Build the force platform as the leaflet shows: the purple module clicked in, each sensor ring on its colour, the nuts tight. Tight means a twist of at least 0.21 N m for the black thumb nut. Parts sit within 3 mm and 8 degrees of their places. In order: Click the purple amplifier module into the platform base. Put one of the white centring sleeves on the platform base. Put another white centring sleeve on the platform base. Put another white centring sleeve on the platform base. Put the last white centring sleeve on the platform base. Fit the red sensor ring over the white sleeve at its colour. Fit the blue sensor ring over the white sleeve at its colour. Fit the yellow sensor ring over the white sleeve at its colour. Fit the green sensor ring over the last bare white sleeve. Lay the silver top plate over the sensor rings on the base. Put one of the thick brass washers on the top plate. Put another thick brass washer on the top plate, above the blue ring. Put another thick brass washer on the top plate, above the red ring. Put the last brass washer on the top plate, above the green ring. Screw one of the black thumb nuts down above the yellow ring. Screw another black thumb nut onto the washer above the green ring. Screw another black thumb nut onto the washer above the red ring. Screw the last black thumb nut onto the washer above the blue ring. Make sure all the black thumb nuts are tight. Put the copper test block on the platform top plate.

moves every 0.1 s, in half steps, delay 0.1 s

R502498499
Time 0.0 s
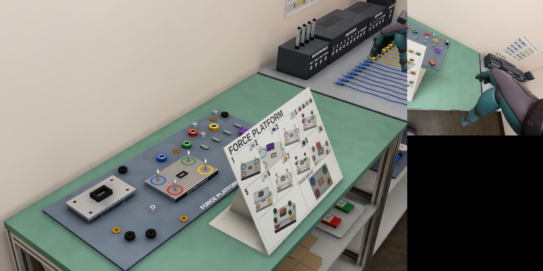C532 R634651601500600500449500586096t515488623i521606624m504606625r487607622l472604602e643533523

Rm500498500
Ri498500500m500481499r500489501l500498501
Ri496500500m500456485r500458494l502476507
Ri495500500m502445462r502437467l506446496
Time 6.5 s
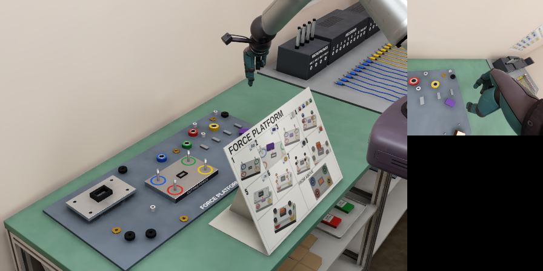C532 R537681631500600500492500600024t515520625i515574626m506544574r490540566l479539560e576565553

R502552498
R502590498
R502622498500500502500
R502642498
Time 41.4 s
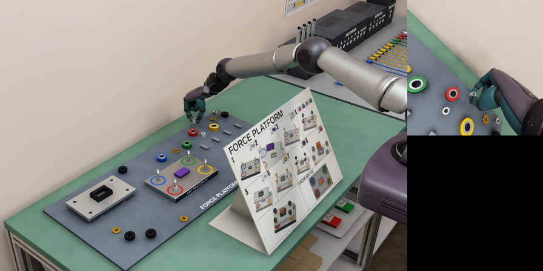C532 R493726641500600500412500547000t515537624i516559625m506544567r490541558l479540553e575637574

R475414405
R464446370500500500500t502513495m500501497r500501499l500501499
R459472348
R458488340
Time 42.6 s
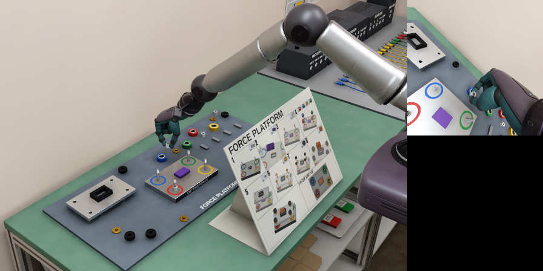C532 R475711579500600500412500547001t515537624i516560625m506545562r490543556l478542551e559602535

R470510387
R479512422
R490510457
hold
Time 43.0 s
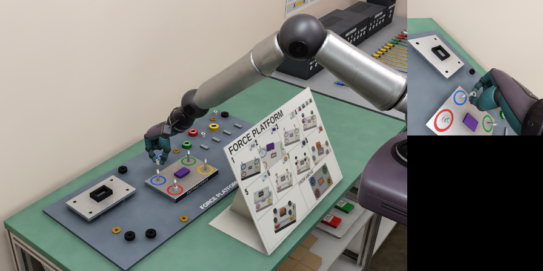C532 R469713558500600500412500547001t515537624i516560625m506545562r490543556l478542551e554602519

hold
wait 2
R504500497
R504504497
R504510497
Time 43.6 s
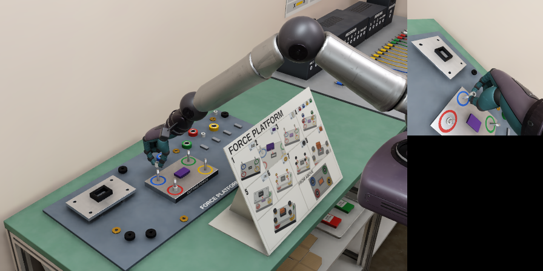C532 R468713557500600500412500547001t515537624i516560625m506545562r490543556l478542551e554603517

R504512499
R504514499
R502512502
R502512502
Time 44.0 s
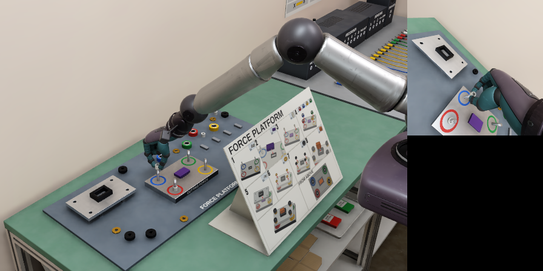C532 R469715557500600500412500547001t515537624i516560625m506545562r490543556l478542551e553604517

R502512502
R504512499
R504514499
R502514500
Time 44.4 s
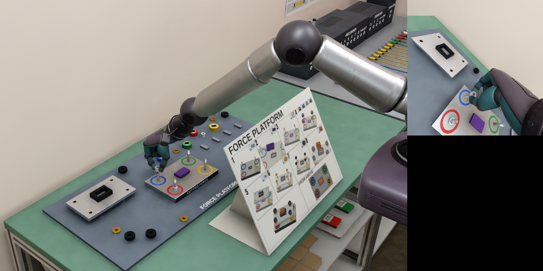C532 R469717557500600500412500547001t515537624i516560625m506545562r490543556l478542551e553605517

R502514500
R502514500
R502512500
R502512500
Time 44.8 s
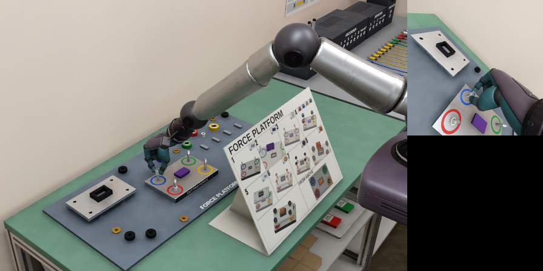C532 R469720557500600500412500547001t514537624i516560625m506545562r490543556l478542551e552607518

R504512499t503513496
R504512499
R504514499
R502514500
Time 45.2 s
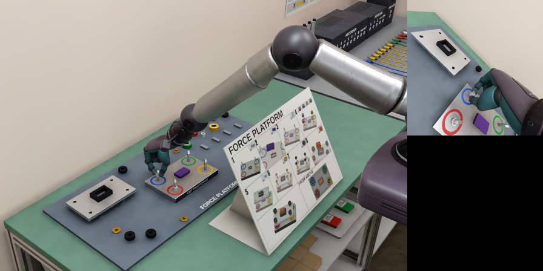C532 R469722557500600500412500547001t515537624i516560625m506545562r490543556l478542551e551608518

R502514500
R502512500
R502512500
R502512500
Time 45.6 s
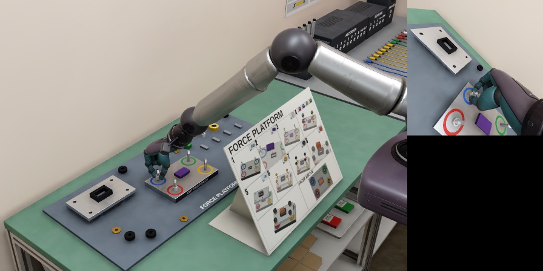C532 R469724557500600500412500547001t515537624i516560625m506545562r490543556l478542551e550610518

hold
hold
hold
Rt503510496i502489496
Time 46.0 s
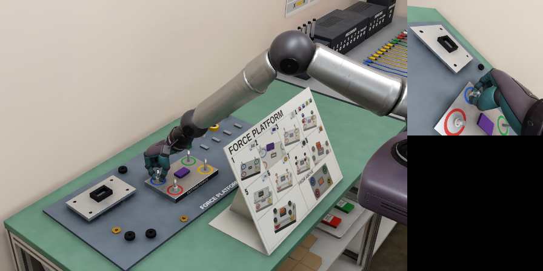C532 R469726557500600500412500547001t515537624i516560625m506545562r490543556l478542551e550611518

Rt501504499i501496499
Rt500499500i500501500
Rt500497500i500503500
Rt500495500i499505500
Rt500490500i499508500m500500502r500498503l500499503
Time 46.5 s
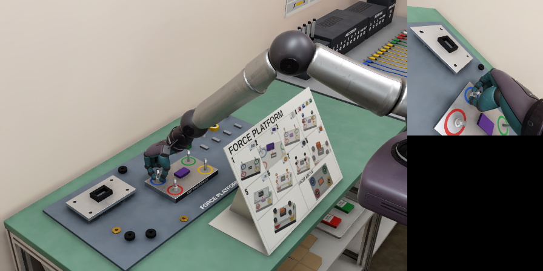C532 R468726557500600500412500547004t514534624i516562625m506545562r490543556l478542551e550611518

Rt500490500i499509500m500499507r500498506
Rt501491500i500508500m500499505r500498506l501497504
R504496501t501494500i500505500m500499507r500500503l501498503
R504476501t501500500i500500501m500499507r500500505l501499505
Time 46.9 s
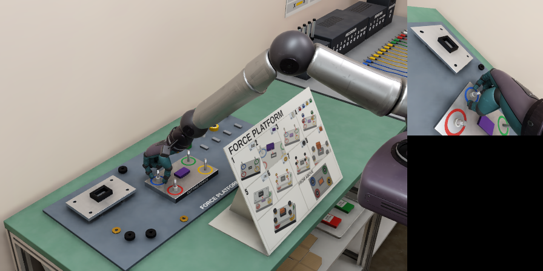C532 R468726557500600500412500547019t515524624i515571625m506544568r490540562l478539555e550611518

R505450503t500507499i500496499m500499505r500500503
R513422524500510500500t500514498i501490498m500500499r499500500l500501500
R527408551500520500500t500502500i500497500m500500501r500500501l500500501
R545422591500534500500t500500501i500498500m500500501r500500501
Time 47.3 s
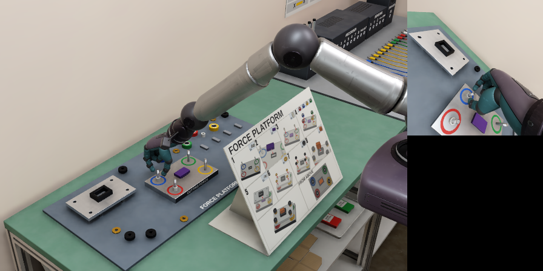C532 R469720558500600500412500548011t515529623i515567624m507543573r490540565l479539559e552607518

R559450621500542500500t499494501i499502501e508484497
R568478642500548500500t500497501
R571492652500552500500
R574496653500552500500t500499500
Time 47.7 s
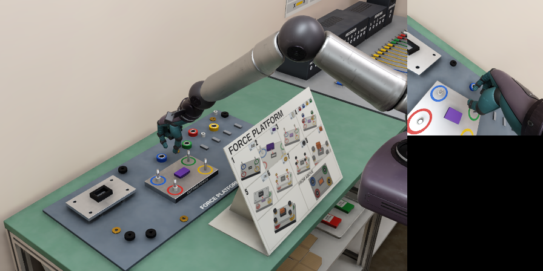C532 R477711574500600500424500565013t515527624i515567625m507543574r490540566l479539560e554603517

R576496655500552500500
R576496655500552502500
R578500655500552500500
R573508649502552500500
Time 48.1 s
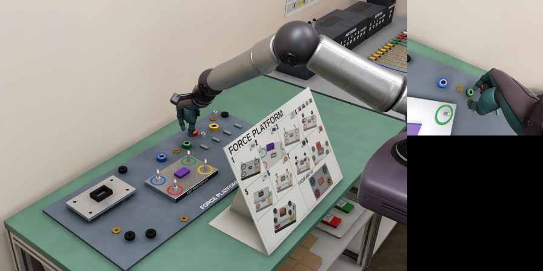C532 R488711598500600500445500584014t515526624i515567625m507543574r490540566l479539560e552607522

R570520640502550500500
R553538608502542500500
R538550571500534500500
R521544537500522500500
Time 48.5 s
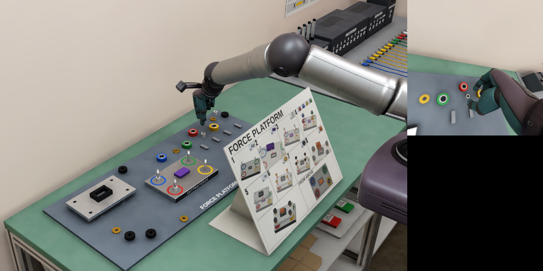C532 R499714622500600500472500596014t515526624i515567625m507543574r490540566l479539560e550617530

hold
hold
hold
R502500502
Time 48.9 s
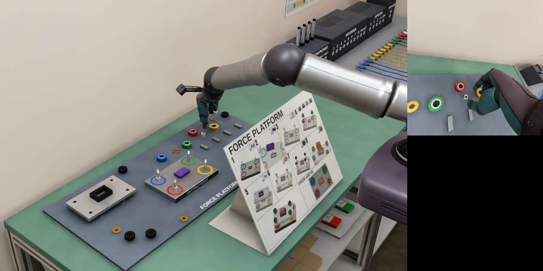C532 R501719625500600500479500598014t515526624i515567625m507543574r490540566l479539560e549624532

hold
R502502500
R504514501
R504532501
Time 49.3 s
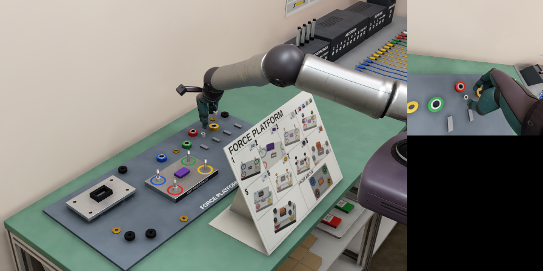C532 R500719626500600500479500598014t515526624i515567625m507543574r490540566l479539560e549625532

R502546502
R502554502
R502548502
R504538499
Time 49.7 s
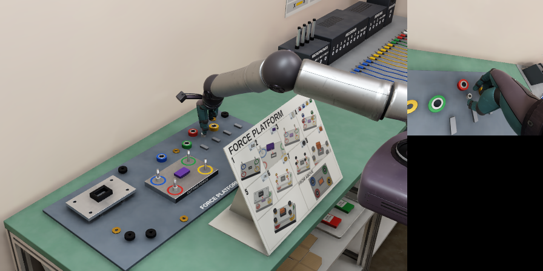C532 R500726626500600500479500598014t515526624i515567625m507543574r490540566l479539560e548629533

R504522499
hold
hold
hold
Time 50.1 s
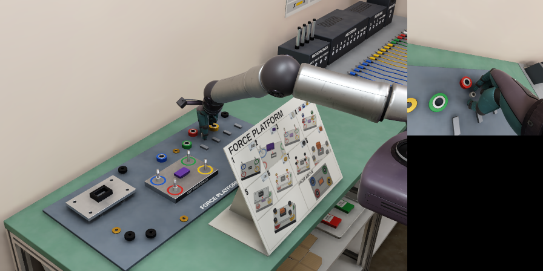C532 R501730626500600500479500598014t515526624i515567625m507543574r490540566l479539560e548633534

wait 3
R502498502
hold
hold
R502498502
hold
hold
Rt500505500i500495500
hold
Rt500505500
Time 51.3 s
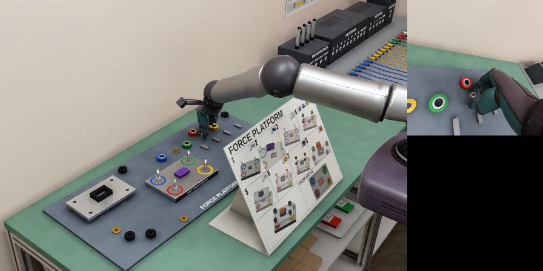C532 R501730626500600500479500598013t515527624i515566625m507543574r490540566l479539560e548633534

Rt500504500i501495500
Rt500504500i501495500
Rt500504500i501495500
Rt500504500i501495500
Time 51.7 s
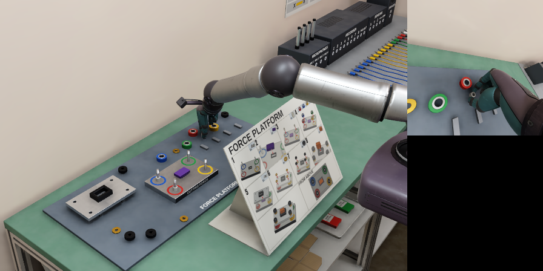C532 R501730626500600500479500598004t515533624i516560626m507543574r490540566l479539560e548633534

Rt500504499i500495499
Rt501509497i501490496m500500498r500500498l500501498
Rt501514495i502486494m500500497r500500497l501500497
Rm500500497l501500497
